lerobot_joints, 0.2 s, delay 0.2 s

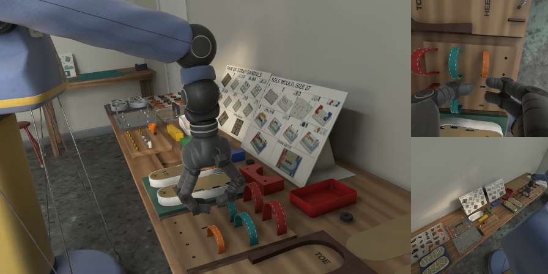R joints 99 69 -120 87 -67 4 -88, 699 -685 65, 1 1 -100, -96 -27 -1, 21, tips 0 -22 159, 15 21 160, -15 21 160. Torso joints 784. Base. Camera 672 -1405 474, 3 95 -32, 99 -7 -9
{"j1.pos": 98.9, "j2.pos": 69.4, "j3.pos": -120.3, "j4.pos": 87.0, "j5.pos": -67.3, "j6.pos": 4.4, "j7.pos": -88.3, "grip.pos": 14, "thumb_x.pos": 0.0, "thumb_y.pos": -22.5, "thumb_z.pos": 158.7, "index_x.pos": 15.2, "index_y.pos": 20.7, "index_z.pos": 160.3, "middle_x.pos": -15.2, "middle_y.pos": 20.6, "middle_z.pos": 159.9, "t1.pos": 783.6, "forward.pos": 0.0, "left.pos": 0.0, "turn_left.pos": 0.0}

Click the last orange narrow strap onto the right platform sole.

{"j1.pos": 97.4, "j2.pos": 69.7, "j3.pos": -120.3, "j4.pos": 83.1, "j5.pos": -66.4, "j6.pos": 5.1, "j7.pos": -92.1, "grip.pos": 14, "thumb_x.pos": 0.0, "thumb_y.pos": -22.1, "thumb_z.pos": 158.7, "index_x.pos": 15.2, "index_y.pos": 20.8, "index_z.pos": 160.2, "middle_x.pos": -15.2, "middle_y.pos": 19.9, "middle_z.pos": 159.7, "t1.pos": 783.6, "forward.pos": 0.0, "left.pos": 0.0, "turn_left.pos": 0.0}
